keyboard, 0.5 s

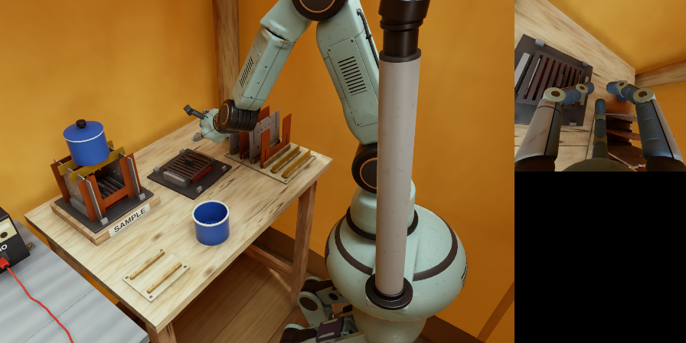R -158 599 987, -46 58 67, 70 -23 68, 23, tips 0 -19 146, 17 10 147, -17 10 147. Base. Camera 730, 0 60 80, 100 0 0

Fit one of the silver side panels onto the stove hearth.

> d38 r16 w16 k6 e20 j2 x1
